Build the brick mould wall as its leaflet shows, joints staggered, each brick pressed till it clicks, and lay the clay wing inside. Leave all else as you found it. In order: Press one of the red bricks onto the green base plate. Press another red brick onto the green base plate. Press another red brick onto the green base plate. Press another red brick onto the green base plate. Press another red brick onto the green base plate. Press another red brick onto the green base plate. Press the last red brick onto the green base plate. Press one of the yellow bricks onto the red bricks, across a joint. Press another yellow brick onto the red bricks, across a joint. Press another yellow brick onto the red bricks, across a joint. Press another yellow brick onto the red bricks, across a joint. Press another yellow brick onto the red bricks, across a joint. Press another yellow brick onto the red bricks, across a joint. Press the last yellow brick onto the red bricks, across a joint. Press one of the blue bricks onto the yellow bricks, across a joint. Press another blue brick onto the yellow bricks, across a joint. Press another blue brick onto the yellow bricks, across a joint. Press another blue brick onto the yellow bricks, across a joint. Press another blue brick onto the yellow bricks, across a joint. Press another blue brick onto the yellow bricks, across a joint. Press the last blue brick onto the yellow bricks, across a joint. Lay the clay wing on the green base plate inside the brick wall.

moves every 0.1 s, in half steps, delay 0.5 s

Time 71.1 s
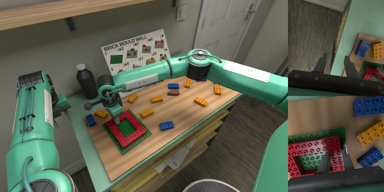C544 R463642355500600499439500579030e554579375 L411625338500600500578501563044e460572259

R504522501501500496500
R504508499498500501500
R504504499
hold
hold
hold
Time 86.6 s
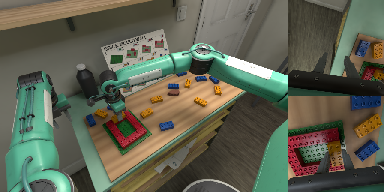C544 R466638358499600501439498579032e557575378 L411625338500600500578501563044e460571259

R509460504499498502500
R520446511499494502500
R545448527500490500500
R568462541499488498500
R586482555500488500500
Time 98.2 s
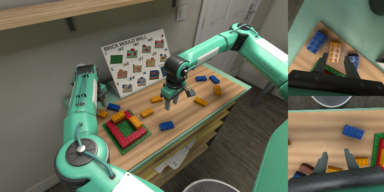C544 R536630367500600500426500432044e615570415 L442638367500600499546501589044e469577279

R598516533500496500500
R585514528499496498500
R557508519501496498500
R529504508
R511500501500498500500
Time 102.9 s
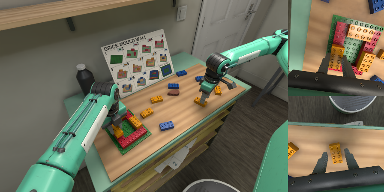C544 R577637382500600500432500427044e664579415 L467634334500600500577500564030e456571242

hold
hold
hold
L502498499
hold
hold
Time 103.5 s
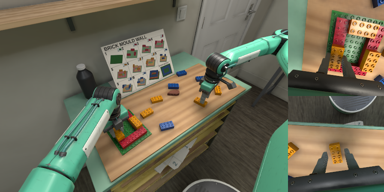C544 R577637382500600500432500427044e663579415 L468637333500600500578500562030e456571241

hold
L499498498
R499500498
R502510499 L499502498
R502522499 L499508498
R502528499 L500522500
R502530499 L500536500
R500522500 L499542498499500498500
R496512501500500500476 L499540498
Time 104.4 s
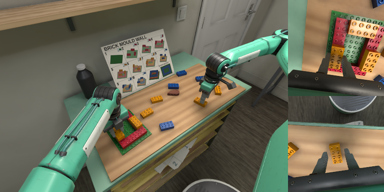C544 R577637382500600500432500427044e663579415 L468637333500600500578500562030e456571242

R496504501 L501520498
R498502501 L501504498
L501500498
L501500498
hold
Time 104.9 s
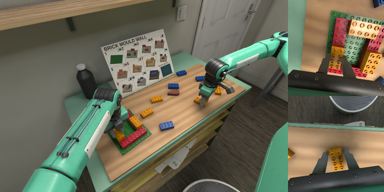C544 R578644382499600500432500427044e663581416 L468638333500600501578500562030e456572242

hold
hold
hold
hold
L501498498499500498514
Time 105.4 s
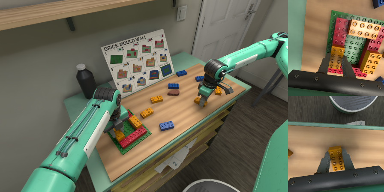C544 R577645383500600500432500427030e663582416 L468638333500600501578500562030e456573242

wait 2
L501496498
R499496498 L501488498
R499492498 L499478498
R493486496 L493460498
R481482493 L481446499e504474501
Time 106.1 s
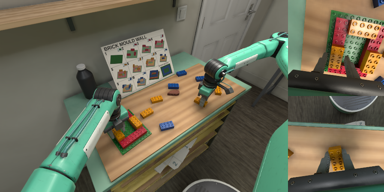C544 R577645382499600500432500427030e664582416 L468638333500600500578500562044e456573242

R454478486499502498500e442480514 L455448502
R428478481499504498500 L429462505
R404478477502506499500 L405480510
R393480474 L395492511
R392480472501504502500 L393498509
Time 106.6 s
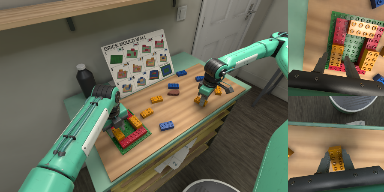C544 R576643382499600500432500427030e661581416 L467632333501600500578499562044e456569241

R394478471501506502500e382482493 L393498509e507504533
R392478472e384478485 L393498509
R392478472500504500500 L395496511
R392478472500504500500 L403498508
R391478474501506502500 L415498509
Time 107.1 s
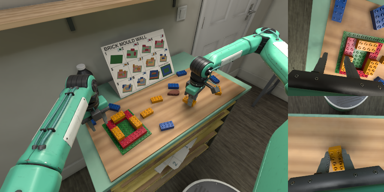C544 R557638378500600500429501429030e639577419 L448626335501600500578499562044e457569243

R393478474 L444498507
R392478472501504502500 L472498504
R392482472501504502500 L492498500
R393486474501504502500e406496445 L499498498
R395492475501504502500e409500440
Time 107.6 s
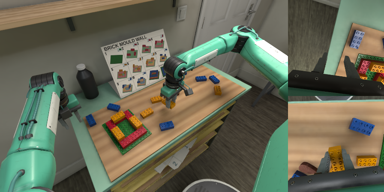C544 R525632370501600500426501433030e604572412 L417626337501600500578499563044e459572256

R400498476501506502500e414506437
R420510481
R443514489501504502500
R472514495
R492508500
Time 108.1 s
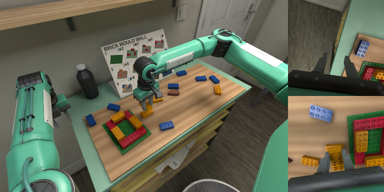C544 R496628363501600500423501436030e578570399 L411626338501600500578499562044e460572259

hold
R504500501
hold
hold
hold
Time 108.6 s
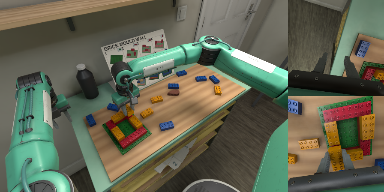C544 R480630359501600500421500438030e568572390 L411626338500600500578500562044e460572259

hold
R504498501 L504496501
R507498502
R507498502 L504496501
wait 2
L504498499
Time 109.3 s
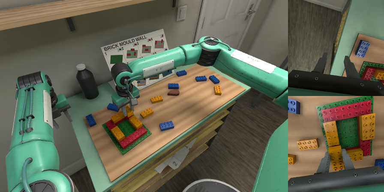C544 R480631359500600500421500438030e568573390 L411626338500600500578500563044e460572259

R502496501
R505492503
R508488508
R518486520
R526486532
R531502543
R534522547498500501500
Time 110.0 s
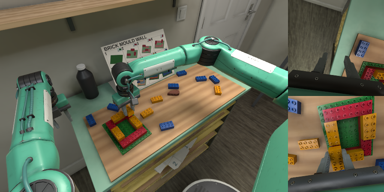C544 R480631359500600500421500438030e568573390 L411626338500600500578500562044e460572259

R534542549
R533554545
R527556536
R519550524
R512534513
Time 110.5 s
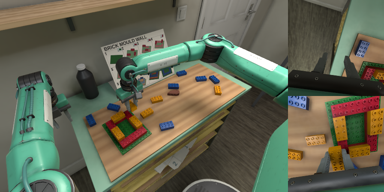C544 R485629366500600500421500438030e573572395 L411626338500600500578500562044e460572259

R505518505500500500514
hold
R502500499
hold
hold
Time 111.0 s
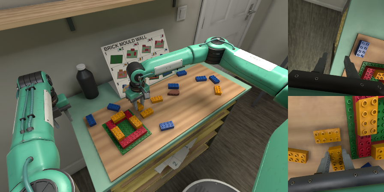C544 R491642376500600499421499438030e581579401 L411626338500600500578500562044e460572259

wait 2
R504496499
R503494497
R503492497502500501500
hold
R504496499
hold
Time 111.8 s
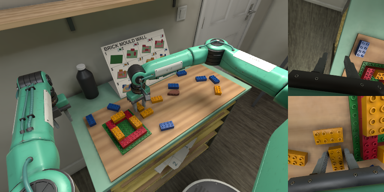C544 R492645377500600499421500438044e581580402 L411626338500600500578500562044e460572259

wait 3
R502498499
R499498498
hold
R502498499
hold
hold
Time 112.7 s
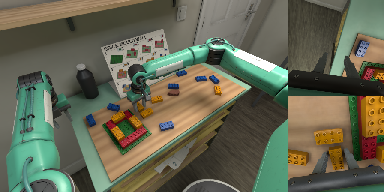C544 R492644376500600500421500438044e581580402 L411626338500600500578500562044e460572259

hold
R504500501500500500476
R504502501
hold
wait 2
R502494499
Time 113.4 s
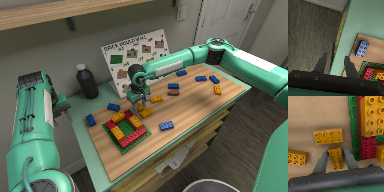C544 R492644376500600500421500438044e581580402 L411626338500600500578500562044e460572259

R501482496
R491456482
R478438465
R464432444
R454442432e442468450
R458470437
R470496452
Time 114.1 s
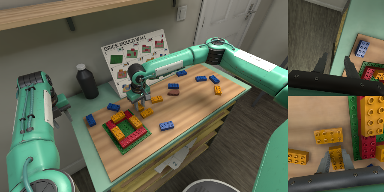C544 R492643376500600500421500438030e581579402 L411626338500600500578500562044e460572259

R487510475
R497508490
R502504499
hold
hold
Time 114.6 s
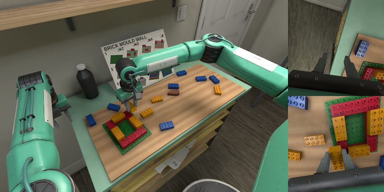C544 R482629362500600500421500438030e569572391 L411626338500600500578500562044e460572259

hold
R502502501
R503508503
R505514503
R504518499
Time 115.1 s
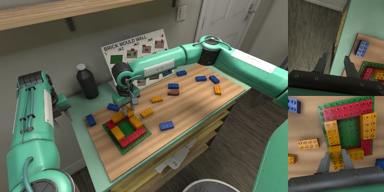C544 R480631360500600500421500438030e568573390 L411626338500600500578500562044e460572259

R503516497
R501512498
R502508499
R502510499
R504526499498500499500
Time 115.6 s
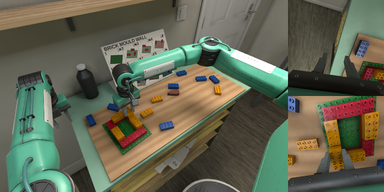C544 R480634360500600500421500438030e568574391 L411626338500600500578500562044e460572259

R504542499495500497500
R504548499
R504544499
R504522499499500496500
R504504499502500499500
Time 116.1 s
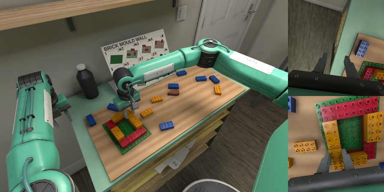C544 R480637359500600500421500438030e568576390 L411626338500600500578500562044e460572259

R504500499
hold
hold
hold
hold
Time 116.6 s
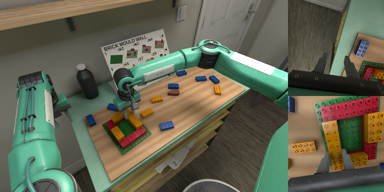C544 R480637359499600500421499438030e568577390 L412626338500600500578500562044e461573260

hold
R502498501502498499514
hold
hold
R504496499
R504490499
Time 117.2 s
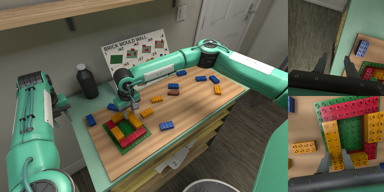C544 R480637359499600500421499438030e568576391 L411626338500600500578500562044e460572259

R504482499
R504470501500502500500
R507462502
R524470510500508500500
R546486516500514500500
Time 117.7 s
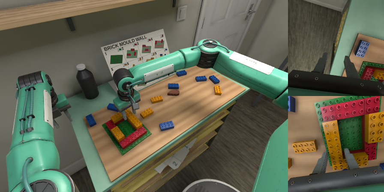C544 R480637359500600500422500438044e568576391 L411626338500600500578500562044e460572259

R575496529500518500500
R593498536500520500500
R605498541500520500500
R607498543498520499500
R609498542498520499500e597496550
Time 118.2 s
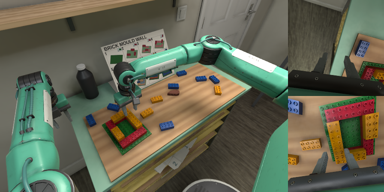C544 R485630361500600501418500442044e572572394 L411626338501600500578499562044e460572259

R609498542499520498500e602494544
R609498540499518498500e602498538
R607500541499518498500
R607500543499520498500
R607500543500520500500
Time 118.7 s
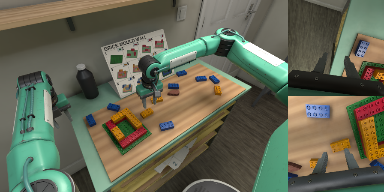C544 R510630372499600500409499458044e596571409 L411626338500600500578500562044e460572259

R607500541500520500500
R607502541499520498500e614508508
R607506541499520498500e614506499
R607508541499520498500
R606510539499518498500
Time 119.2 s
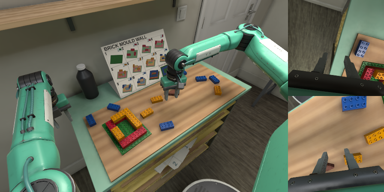C544 R536630382499600500404499473044e618571416 L411626338500600500578500562044e460572259

R604510539500518500500
R605510541502520499500
R605510541501520498500
R604510539499520498500
R604510539500520500500
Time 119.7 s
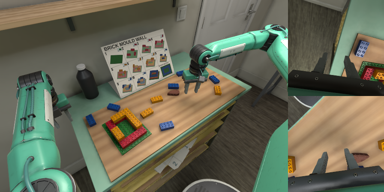C544 R563632393499600500400499491044e650574418 L412626339500600500578500562044e460572259

R597508535500520500500
R583506531499518498500
R555504520499514498500
R530502510502510499500
R511500503502506499500
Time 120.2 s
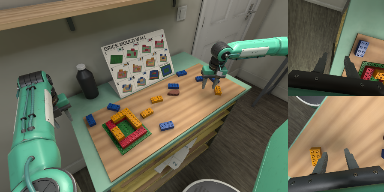C544 R594636405499600500401499510044e687582406 L412626339500600500578500562044e460572259

hold
hold
hold
hold
hold
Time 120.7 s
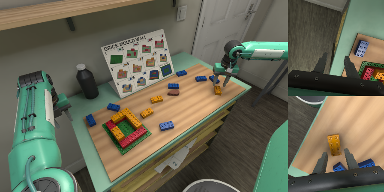C544 R607637410499600500402499521044e699585398 L412625339500600500578500563044e461572259

R497496497
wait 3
R501510498
R501522498
R501530498
R501530498
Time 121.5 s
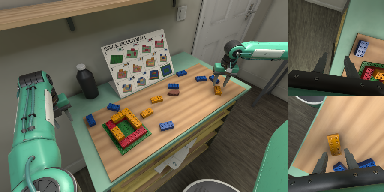C544 R607637410500600500402500522044e699585398 L412625339500600500578500562044e461572259

R501520498
R499508498500500500476
R499502498
R499502498
hold
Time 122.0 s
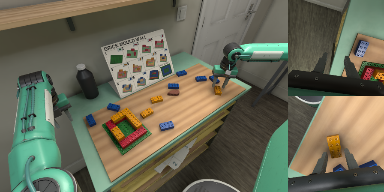C544 R607641410500600500402500522044e699586398 L412625339500600500578500562044e461572259

hold
R501498498
R499494496
R494486493500502500500
R484476486500504500500
R461472471500508500500
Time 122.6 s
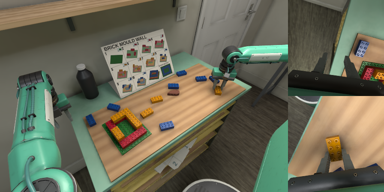C544 R607644410500600500402500522030e699586398 L412625339500600500578500562044e461572259

R436472456500512500500e437480542
R418474446500514500500e413472551
R408474438500514500500
R405474435500514500500
R405472435500514500500
R408474436500514500500e382464537
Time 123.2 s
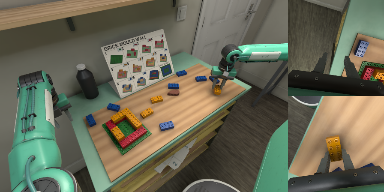C544 R603641408500600500403500525030e695585401 L412625339500600500578500562044e461572259

R406474437500514500500
R405472435501514502500
R405476435498514501500
R408482436498514501500
R406488437500514500500e374478496
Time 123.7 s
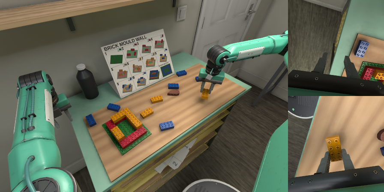C544 R577633391500600500408500539030e663576415 L412626339500600500578500562044e460572259

R406494437501514502500e378476486
R406496439501514502500e380486479
R406498439501514502500e382492473
R406498437501514502500
R408498436501514502500
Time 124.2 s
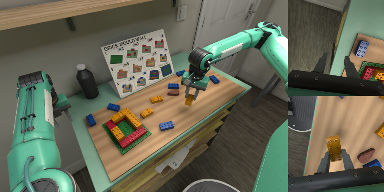C544 R554628376501600500413501549030e637570418 L412626339500600500578500562044e460572259

R408498436501514502500
R408500438500514500500
R406500439500514500500
R407498441501514502500e409502440
R406498439501514502500e410498432
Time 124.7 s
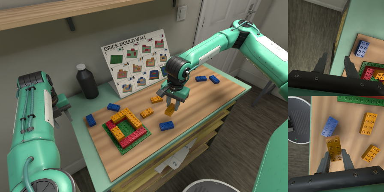C544 R529628360500600500420500560030e605565412 L411626338500600500578500562044e460572259

R409498440501514502500
R414502443501514502500
R431508455501512502500
R452514470501510502500
R475512486499508502500
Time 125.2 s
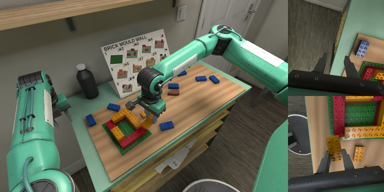C544 R501628342501600500429501571030e574565394 L411626338500600500578500562044e460572259

R493508496
hold
R502500501
hold
hold
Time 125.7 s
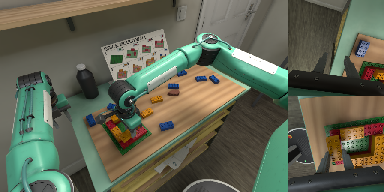C544 R482630330501600500438500578030e560567380 L411626338500600500578500563044e460572259

hold
hold
R505498503
R507498502
R507498502
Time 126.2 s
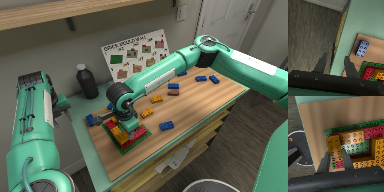C544 R482631330500600500438500579030e560568380 L411626338500600500578500562044e460572259

hold
hold
R503504497501502502500
R503510497
R504516499
R502518499
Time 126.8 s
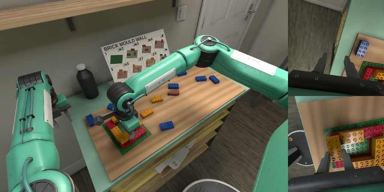C544 R482631330500600500438500579030e560568380 L411626338500600500578500562044e460572259

R502516499
R501512502
R502510501
R502512501
R504524501501500498500
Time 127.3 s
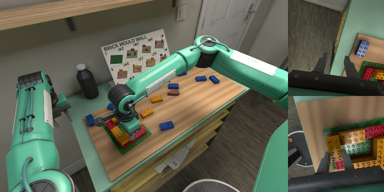C544 R483633330500600500439500579030e560569381 L411626338500600500578500562044e460572259

R504540501503500495500
R504546501
R504540501
R504522501499500498500
R504504501498500501500
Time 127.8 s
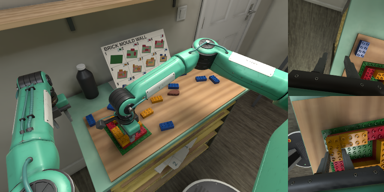C544 R482637330499600500439500579030e560571381 L411626338500600500578500562044e460572259

R504500501
hold
R504500499
hold
R504500499498500501514
